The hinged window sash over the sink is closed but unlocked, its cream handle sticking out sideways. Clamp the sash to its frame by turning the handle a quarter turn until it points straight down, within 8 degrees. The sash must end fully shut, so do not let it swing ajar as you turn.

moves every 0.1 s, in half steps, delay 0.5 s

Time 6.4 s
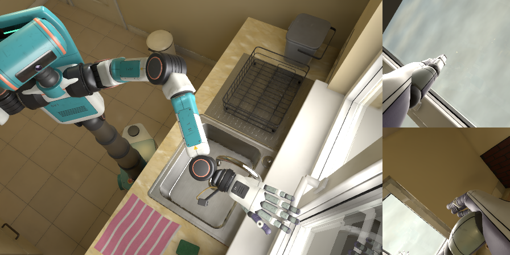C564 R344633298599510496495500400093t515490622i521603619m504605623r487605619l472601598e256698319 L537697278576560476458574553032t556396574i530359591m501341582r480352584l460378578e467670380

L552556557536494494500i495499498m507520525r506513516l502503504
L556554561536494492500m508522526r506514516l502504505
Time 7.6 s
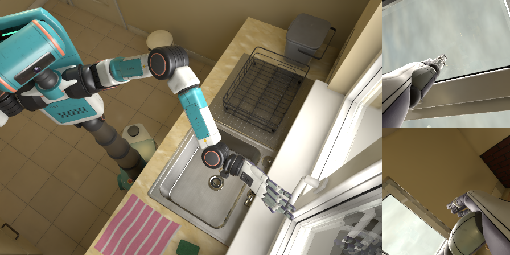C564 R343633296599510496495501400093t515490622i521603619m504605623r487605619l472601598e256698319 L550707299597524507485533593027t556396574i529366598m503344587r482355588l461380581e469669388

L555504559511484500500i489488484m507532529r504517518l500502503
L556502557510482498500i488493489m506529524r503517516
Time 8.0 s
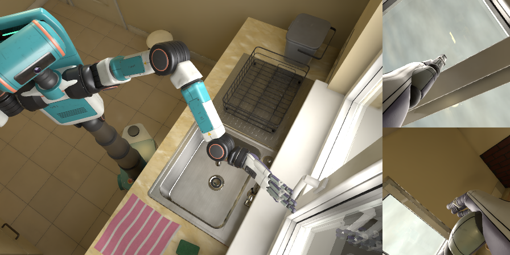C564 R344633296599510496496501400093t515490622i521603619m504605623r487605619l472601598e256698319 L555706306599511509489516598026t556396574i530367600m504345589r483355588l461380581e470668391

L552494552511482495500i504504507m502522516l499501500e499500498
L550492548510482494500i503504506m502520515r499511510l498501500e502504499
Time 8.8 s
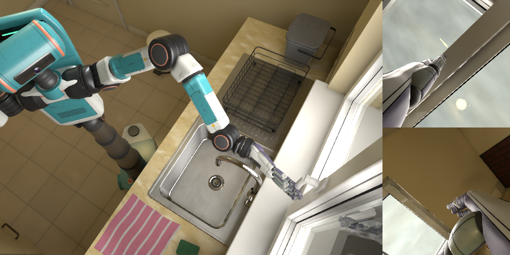C564 R344633295599510496495501400093t515490622i521603619m504605623r487605619l472601598e256698319 L559702313599495509490495599026t556396574i523357589m510354601r487361595l461381583e470666396

L531500524i500503504m498522520r495512512l501502502
L512498504494482500500i499503504m497522520r495512512e495504467
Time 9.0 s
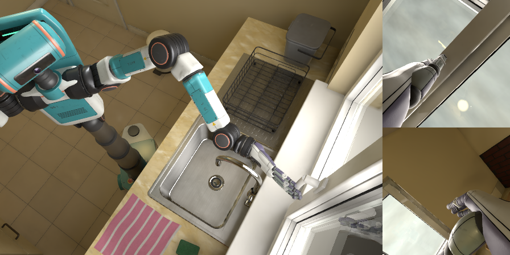C564 R344633295599510496495501400093t515490622i521603619m504605623r487605619l472601598e256698319 L560702314599493509491491599027t556396574i525357589m509352599r487360594l460381583e470666396

L488496486i499503504l501502502e494504470
L462494477i499501501m497519515r497509508l500499499e496502480
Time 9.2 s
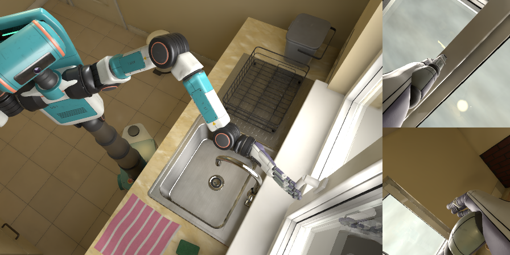C564 R344633295599510496496501400093t515490622i521603619m504605623r487605619l472601598e256698319 L560702314599494509491491599028t556396574i527357589m509350597r486359593l460380581e470666397

R502498504 L434492488i499500499m496514510r499503503l500498498e494492502
L410494503i499498498m498506504r502494495e499490524
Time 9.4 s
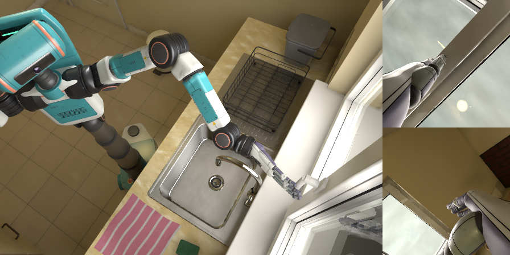C564 R344633295599510496496501400093t515490622i521603619m504605623r487605619l472601598e256698319 L560702314599494509490491599028t556396574i529358590m507350596r485358592l459380581e470666396

L404494514m500487490r503491492l500499500e497484534
L414498523m501482485r503492492l500499500
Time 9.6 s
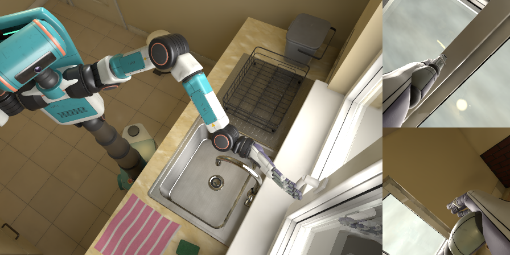C564 R345633296599510496496500400093t515490622i521603619m504605623r487605619l472601598e256698319 L559702313599493511489491599024t556396574i528360592m507355602r482363597l460382583e469666395

R503500501 L428500525m501483486
L438500523i500500499m501491491r500496496
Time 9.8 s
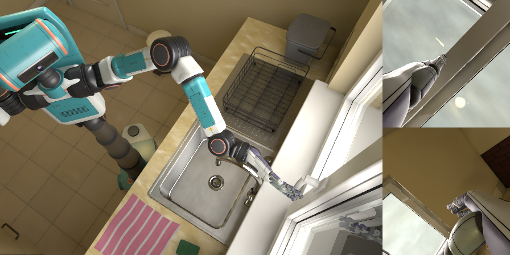C564 R346633297599510496496500400093t515490622i521603619m504605623r487605619l472601598e256698319 L555702311599494515485493599018t556396574i528362594m505366613r480369604l460382583e469666393

L449498519m500494493r500497496l500500499
L464498517i500499499e500498515
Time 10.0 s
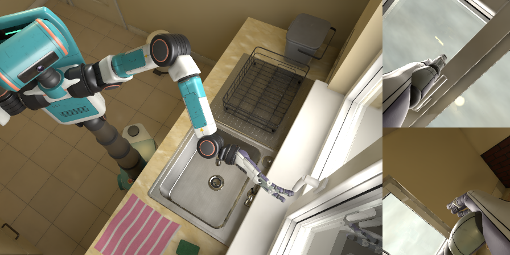C564 R346633297599510496496500400093t515490622i521603619m504605623r487605619l472601598e256698319 L546702311598494516483493598015t556396574i527361593m503373617r480369603l460380581e469665396

L483500511m500497496e505504511
Lr500499499
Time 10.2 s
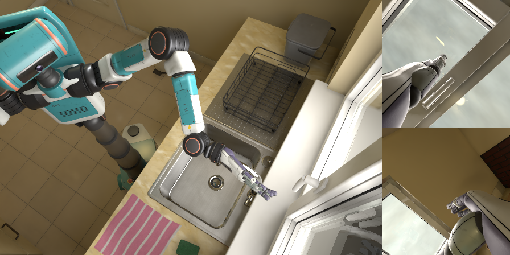C564 R345633297599510495495500400093t515490622i521603619m504605623r487605619l472601598e256698319 L536701313598494516483494598021t556396574i527360592m504362609r482362598l460380581e468662400

Lm500499498r500501500
hold
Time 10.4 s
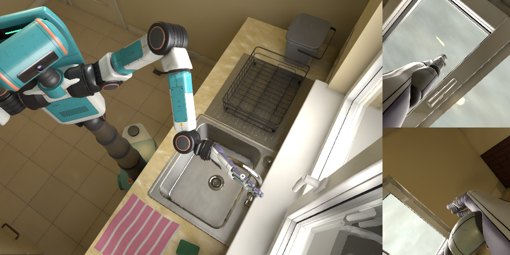C564 R346633297599510495495500400093t515490622i521603619m504605623r487605619l472601598e256698319 L529702315598494517483494598025t556396574i527360592m504354602r483361595l460380581e467661403

L498498501
Lm500501501
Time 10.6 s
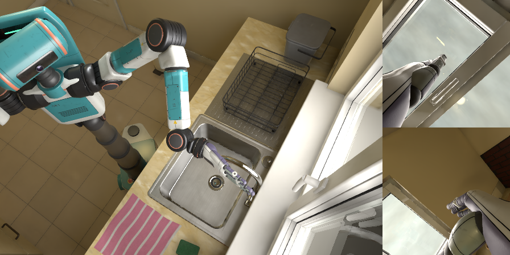C564 R345633297599510496495500400093t515490622i521603619m504605623r487605619l472601598e256698319 L524701317598494517483494598026t556396574i527359592m504351598r483358593l460380581e467660404

hold
Lr500500501
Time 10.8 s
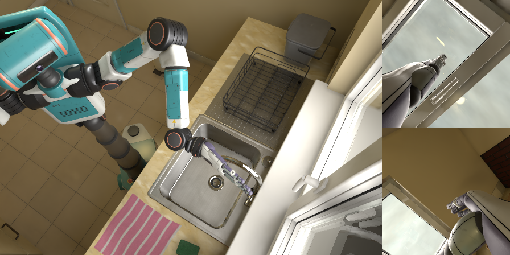C564 R346633297599510496495500400093t515490622i521603619m504605623r487605619l472601598e256698319 L524701318598494517483494598027t556396574i527359591m504350597r483358592l460379581e467660405

Lr500499500
hold
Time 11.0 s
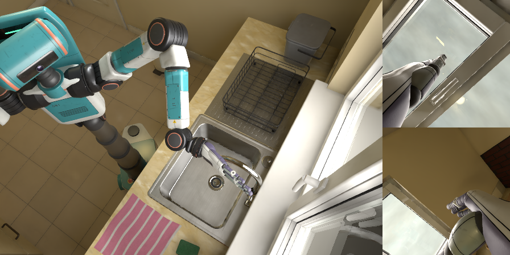C564 R346633297599510496495500400093t515490622i521603619m504605623r487605619l472601598e256698319 L524702318598494517483493598027t556396574i527359591m504349596r483359593l460379581e467660405

hold
hold
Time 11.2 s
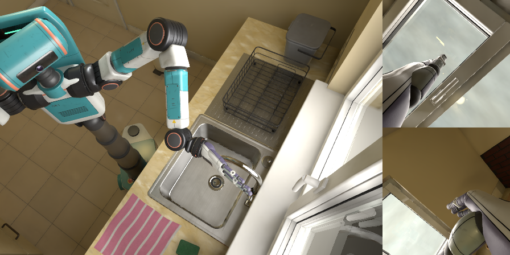C564 R346633297599510496495500400093t515490622i521603619m504605623r487605619l472601598e256698319 L524701318598494517482494598027t556396574i527359591m504349596r483359593l460379581e467660405

L500498500r500500499
hold
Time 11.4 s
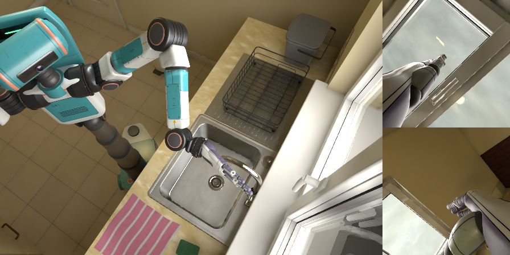C564 R346633297599510496495500400093t515490622i521603619m504605623r487605619l472601598e256698319 L524702318598494517483493598027t556396574i527359591m504350597r483359593l460379581e467660405

Lr500501500
hold
